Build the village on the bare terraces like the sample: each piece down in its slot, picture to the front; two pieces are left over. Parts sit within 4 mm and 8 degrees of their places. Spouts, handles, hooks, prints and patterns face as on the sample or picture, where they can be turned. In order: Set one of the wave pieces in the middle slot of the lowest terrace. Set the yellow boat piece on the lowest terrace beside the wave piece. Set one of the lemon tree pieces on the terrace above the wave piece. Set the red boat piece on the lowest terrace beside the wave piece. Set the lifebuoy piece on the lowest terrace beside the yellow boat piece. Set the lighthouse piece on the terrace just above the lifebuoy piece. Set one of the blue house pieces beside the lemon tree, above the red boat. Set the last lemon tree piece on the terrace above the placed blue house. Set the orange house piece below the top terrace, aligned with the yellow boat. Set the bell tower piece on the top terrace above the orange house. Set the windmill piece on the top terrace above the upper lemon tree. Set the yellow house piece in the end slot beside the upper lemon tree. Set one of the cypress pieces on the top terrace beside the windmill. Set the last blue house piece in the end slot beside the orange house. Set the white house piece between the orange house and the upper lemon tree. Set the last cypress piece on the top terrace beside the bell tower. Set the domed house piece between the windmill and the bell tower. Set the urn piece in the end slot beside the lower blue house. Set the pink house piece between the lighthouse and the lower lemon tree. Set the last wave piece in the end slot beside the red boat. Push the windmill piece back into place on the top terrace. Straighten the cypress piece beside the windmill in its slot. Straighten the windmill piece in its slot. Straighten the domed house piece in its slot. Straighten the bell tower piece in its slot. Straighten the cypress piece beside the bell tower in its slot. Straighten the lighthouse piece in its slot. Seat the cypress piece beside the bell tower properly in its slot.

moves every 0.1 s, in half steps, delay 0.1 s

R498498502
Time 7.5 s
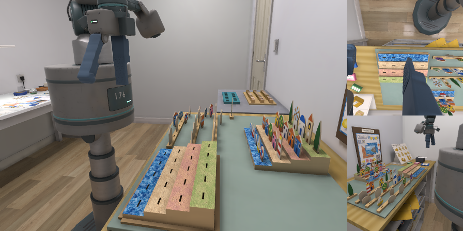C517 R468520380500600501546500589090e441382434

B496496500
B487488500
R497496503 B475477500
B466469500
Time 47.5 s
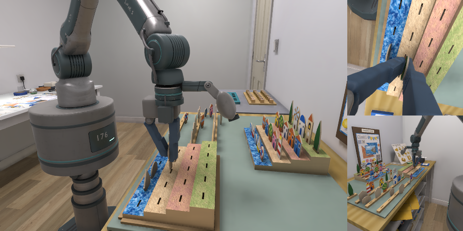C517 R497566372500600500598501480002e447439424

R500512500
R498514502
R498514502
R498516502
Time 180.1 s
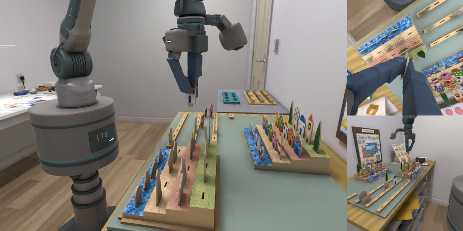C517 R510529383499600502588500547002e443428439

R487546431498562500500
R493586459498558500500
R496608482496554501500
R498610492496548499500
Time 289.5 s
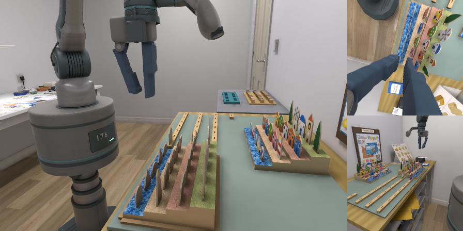C517 R485524364500600500598500480014e430424433

hold
hold
hold
hold
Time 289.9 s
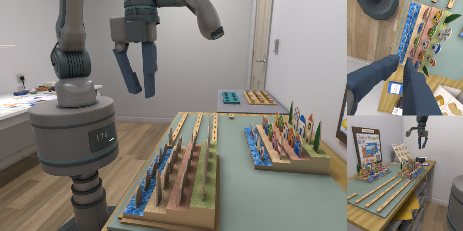C517 R486524364500600500598500480014e430424433

done
